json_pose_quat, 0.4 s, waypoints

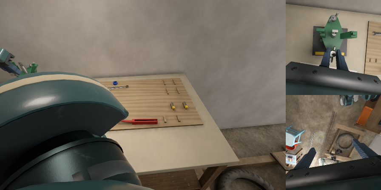R 357 -382 368, 0 0 -100, 0 100 0, 110. L -66 827 242, 26 33 -91, 78 -62 0, 17. Base. Head 54 40. Camera 79 69 556, 45 62 -64, 81 -58 0
{"right": {"position": [0.357, -0.382, 0.368], "rotation": [0.000, 0.000, -1.000, 0.000], "gripper": 0.110}, "left": {"position": [-0.066, 0.827, 0.242], "rotation": [0.094, -0.880, -0.424, -0.193], "gripper": 0.017}, "base": [0.000, 0.000, 0.000], "head": [0.949, 0.700]}

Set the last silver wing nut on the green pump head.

{"left": {"position": [-0.066, 0.827, 0.235], "rotation": [0.092, -0.882, -0.419, -0.194], "gripper": 0.010}, "head": [0.947, 0.700]}
